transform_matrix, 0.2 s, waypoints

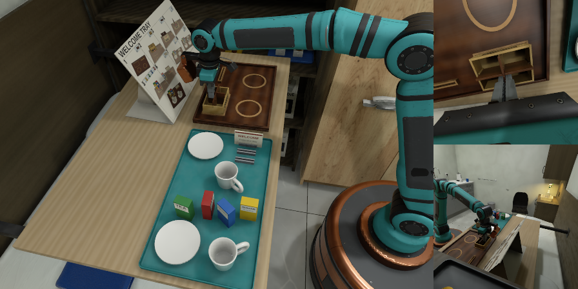R 813 -164 57, 0 0 -100, -6 100 0, 3. Camera 544 644 727, 20 -64 -74, -96 -27 -4
matrix: -0.998 -0.057 -0.003 0.813 -0.057 0.998 0.001 -0.164 0.003 0.001 -1.000 0.057; gripper: 0.003

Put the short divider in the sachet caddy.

matrix: -0.998 -0.056 -0.002 0.813 -0.056 0.998 0.001 -0.164 0.002 0.001 -1.000 0.054; gripper: 0.000
